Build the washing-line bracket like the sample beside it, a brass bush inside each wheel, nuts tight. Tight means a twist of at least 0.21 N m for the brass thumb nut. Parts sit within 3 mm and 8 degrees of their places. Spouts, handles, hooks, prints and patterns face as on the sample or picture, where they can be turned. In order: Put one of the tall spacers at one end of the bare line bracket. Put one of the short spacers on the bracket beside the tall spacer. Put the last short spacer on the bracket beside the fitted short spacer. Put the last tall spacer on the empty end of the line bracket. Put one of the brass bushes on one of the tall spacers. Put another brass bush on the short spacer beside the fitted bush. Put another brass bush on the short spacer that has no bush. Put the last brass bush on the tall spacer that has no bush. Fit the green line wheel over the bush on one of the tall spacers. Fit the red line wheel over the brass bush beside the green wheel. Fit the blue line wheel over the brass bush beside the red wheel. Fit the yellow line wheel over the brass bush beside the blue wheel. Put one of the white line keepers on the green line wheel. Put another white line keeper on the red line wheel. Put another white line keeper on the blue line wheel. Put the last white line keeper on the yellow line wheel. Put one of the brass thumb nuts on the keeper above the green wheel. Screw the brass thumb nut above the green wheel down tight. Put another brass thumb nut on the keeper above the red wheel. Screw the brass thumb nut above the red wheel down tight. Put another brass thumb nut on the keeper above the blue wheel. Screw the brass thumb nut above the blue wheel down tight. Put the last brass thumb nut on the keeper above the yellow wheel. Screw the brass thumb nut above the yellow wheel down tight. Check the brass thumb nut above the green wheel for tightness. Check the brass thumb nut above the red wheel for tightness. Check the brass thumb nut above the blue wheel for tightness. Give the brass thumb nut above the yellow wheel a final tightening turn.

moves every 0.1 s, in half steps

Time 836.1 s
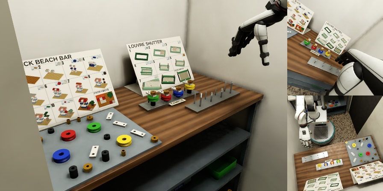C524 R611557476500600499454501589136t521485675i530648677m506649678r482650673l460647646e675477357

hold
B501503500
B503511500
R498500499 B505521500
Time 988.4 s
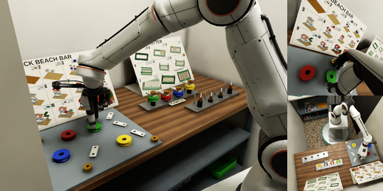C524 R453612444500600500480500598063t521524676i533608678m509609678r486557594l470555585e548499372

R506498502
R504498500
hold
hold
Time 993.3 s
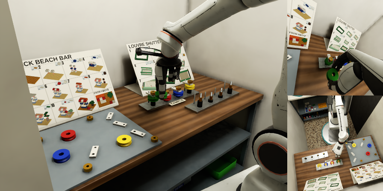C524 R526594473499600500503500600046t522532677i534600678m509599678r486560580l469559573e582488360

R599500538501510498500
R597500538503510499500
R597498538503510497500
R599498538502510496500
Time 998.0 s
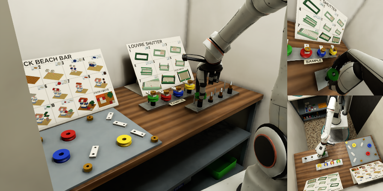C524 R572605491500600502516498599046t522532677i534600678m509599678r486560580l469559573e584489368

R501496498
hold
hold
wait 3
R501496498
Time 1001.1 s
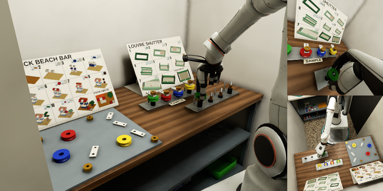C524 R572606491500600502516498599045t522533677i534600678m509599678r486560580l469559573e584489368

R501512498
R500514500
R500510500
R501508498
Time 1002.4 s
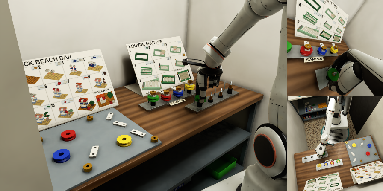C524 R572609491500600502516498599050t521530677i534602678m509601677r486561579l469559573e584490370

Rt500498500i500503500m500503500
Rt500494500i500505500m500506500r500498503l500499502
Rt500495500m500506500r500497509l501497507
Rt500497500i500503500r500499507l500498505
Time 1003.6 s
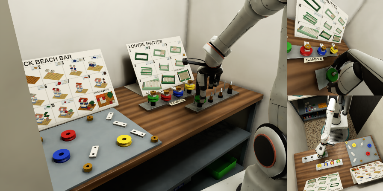C524 R572608491500600502516498599062t521525677i534608678m509608678r486558593l470555585e584490370

R495452496t500499500i500501500m500501500
R486430492500498500500
R464430482500496500500i500501500
R431458468498492499500
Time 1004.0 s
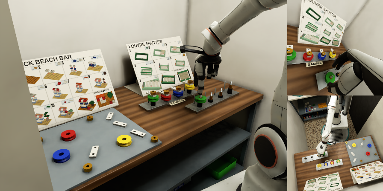C524 R567595489500600502514498599063t521524677i534608678m509609678r486558594l470555585e585488362

R408488460498490499500
R399498456498490499500
R400500455497490501500
R400500455499490502500
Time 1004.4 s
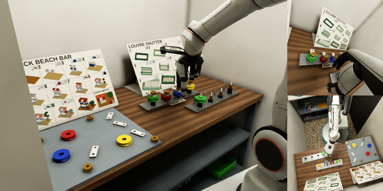C524 R545594479501600502506498600064t521524677i534609678m509609678r486558594l470555585e584488358

R400502455499490502500
R400502455497490503500
R400502455497490503500
R400500455499490502500
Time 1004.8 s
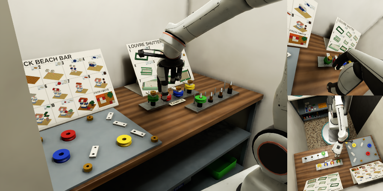C524 R523594470501600502500498600064t521524677i534609678m509609678r486558594l470555585e583488358

R400500455499490502500
R402500455497490503500
R402500455497490503500
R400500455499490502500
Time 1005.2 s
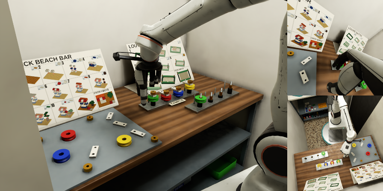C524 R501594460501600501493499600064t521524677i534609678m509609678r486558594l470555585e578489361

R402500455499490502500
R402500455497490503500
R403500456497490501500
R402500455499490502500
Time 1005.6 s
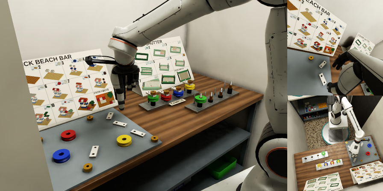C524 R479594450501600501485499599064t521524677i534609678m509609678r486558594l470555585e570490364

R403500456499490502500
R403500456498490504500
R405502457498492504500
R403506456499490502500
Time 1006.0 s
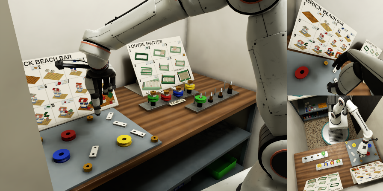C524 R457595440501600501479499598064t521524677i534609678m509609678r486558594l470555585e558494367

R403514456499490502500
R407524458499490502500
R418536463499492502500
R429554467499492502500
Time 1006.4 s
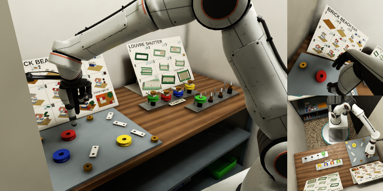C524 R437602431502600501472500596064t521524677i534609678m509609678r486558594l470555585e544500368

R452560479
R476554490
R494534498
hold
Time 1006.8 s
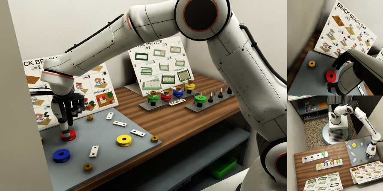C524 R432612429501600500471500596064t521524677i534609678m509609678r486558594l470555585e536506369

R504500500
hold
R504498502499500502500
hold
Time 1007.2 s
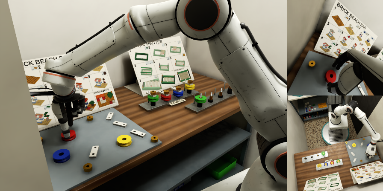C524 R432612429500600500471500596064t521524677i534609678m509609678r486558594l470555585e536505369

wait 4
R504496500
hold
hold
hold
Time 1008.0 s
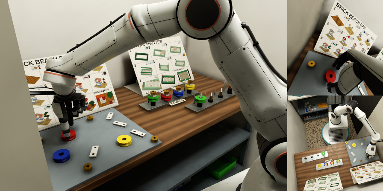C524 R432612430500600500471500596064t521524677i534609678m509609678r486558594l470555585e537505369

R503506499
R501512498
R500518500
R502518501
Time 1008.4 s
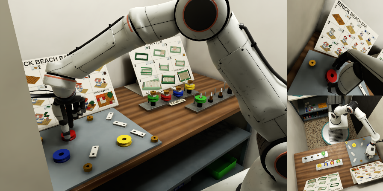C524 R432615429500600500471500596064t521524677i534609678m509609678r486558594l470555585e536506370

R504514500
R503508499
hold
hold
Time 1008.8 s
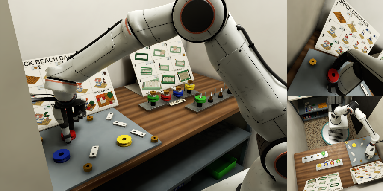C524 R432617430500600500471500596064t521524677i534609678m509609678r486558594l470555585e535507370

R503498499t500503500i500498500m500496500
Rt500506500i500495500m500494500
Rm500494500
Rt500505500i500496500m500494500
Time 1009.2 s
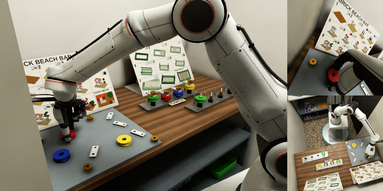C524 R432618430500600500471500596054t521529677i534604678m509604678r486558594l470555585e535507370

Rt500504500i500496500m500494500
Rt500504500i500496500m500494500
Rt500500499i500496500m500499499
Ri499500500m500500499
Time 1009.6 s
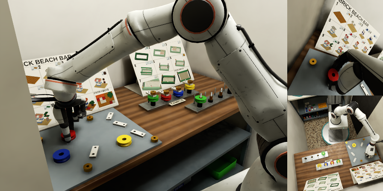C524 R432618430500600500471500596048t521530677i534600678m509599679r486558594l470555585e535507370

Rt500506499i500499500m500496499r500500499l500500499
Rt501512499i500498500m500494499r500500496l500500496
Rt501515498i500495499m500492498l501500496
Ri499494499r500500496l501501496
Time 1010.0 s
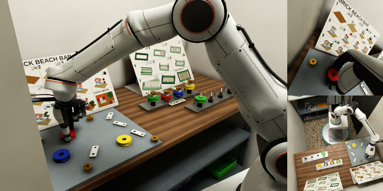C524 R432618430500600500471500596046t522532677i534601678m509599678r486557590l470556582e535507370

Rm499492498r500500496l501501496
Ri499494499r500500496
Rr500501496l501501497
R503496499r499501496l500501497
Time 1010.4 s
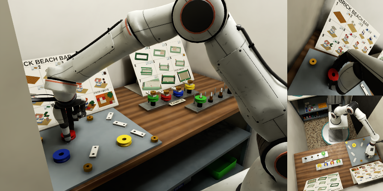C524 R432618430500600500471500596046t522532677i534600678m508599678r486558586l470557577e535507370

R503484499
R504470500t500513498r499501496l500501497
R511446505
R522430510l500501498
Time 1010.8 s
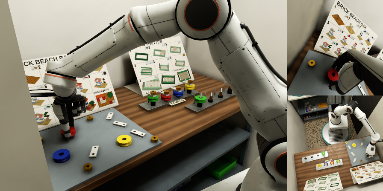C524 R433612430500600500471500596046t522532677i534600678m508599678r486559581l469558574e537505369

R544424519500504500500r500502498
R568432529500508500500
R584448538500508500500
R590466543501508498500
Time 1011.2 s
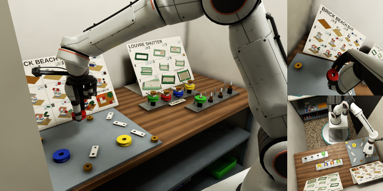C524 R446597436499600500475499597046t522532677i534600678m508599678r486560580l469559573e550497368

R596480546501508498500
R597486544498508499500
R597492544499510497500
R598496546501510498500
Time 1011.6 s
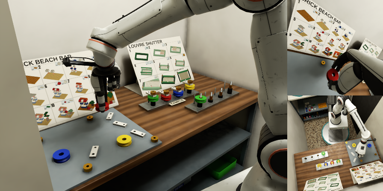C524 R466594446500600500481500598046t522532677i534600678m508599678r486560580l469559573e562492367

R598500545501508498500
R598498545501508498500
R598498546503508499500
R598498546501510498500
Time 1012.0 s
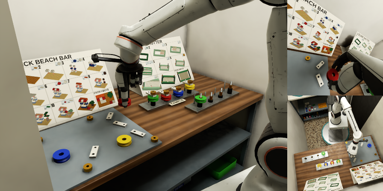C524 R488594456499600500487500599046t522532677i534600678m508599678r486560580l469559573e572490364

R598498545501510498500
R597498544501508498500
R597498544501508498500
R598498546503510499500
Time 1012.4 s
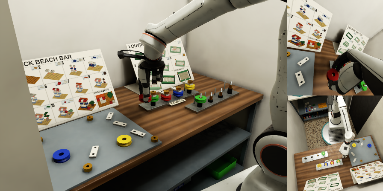C524 R509594466500600500494500600046t521532677i534600678m508599678r486560580l469559573e579489362

R599498547503510499500
R598498545501510498500t499513497r500501499
R597498544501508498500
R598498546502508496500
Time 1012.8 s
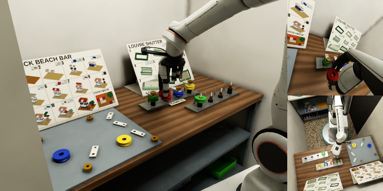C524 R530594476499600500500500600046t521532677i534600678m508599678r486561579l469559573e582488361

R596498546503510497500
R596498546503510499500
R598498545501508498500
R598498546501508498500
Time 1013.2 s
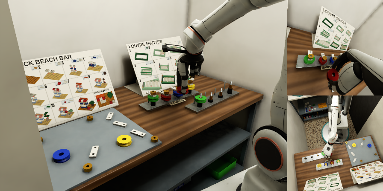C524 R551594487499600500507500600046t520532676i534600678m508599678r486561579l469559573e583489363

R596498546503510499500
R598498546503510497500
R598498545502510496500
R595500543501508498500
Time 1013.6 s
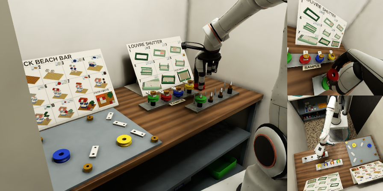C524 R572594497500600500513500599046t520532676i534600678m508599678r486561579l469559573e585489368

R586510539
R573522534
R545530522
R518528508
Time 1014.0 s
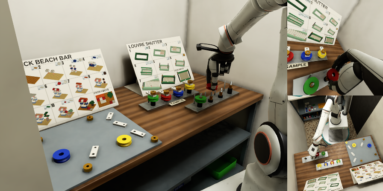C524 R588599504499600500515500599046t520532676i534600678m508599678r486561579l469559573e587491376

R504516502
R500504500t502513498m501493498
R499500497501502498500
hold
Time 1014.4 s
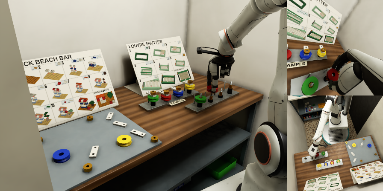C524 R588601504500600501516499599046t521532677i534600678m509599678r486561579l469559573e587491377

hold
R501506498
R501514498502500501500
R501522498
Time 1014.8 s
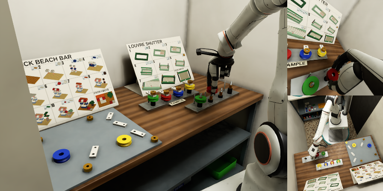C524 R588603504500600501516499599046t521532677i534600678m510599678r486561579l469559573e587492378

R501524498
R501520498
R499512497
hold
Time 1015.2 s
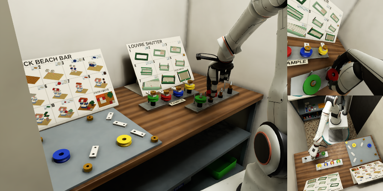C524 R588608504500600502516498599046t521532677i534600678m510599678r486561579l469559573e587492380

hold
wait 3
R501500498
R499500497
hold
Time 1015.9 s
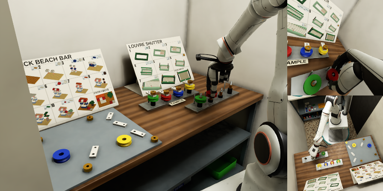C524 R588608504500600502516498599046t521532677i534600678m510599678r486561579l469559573e587492380

hold
hold
R500500500
R502502501
R500502500
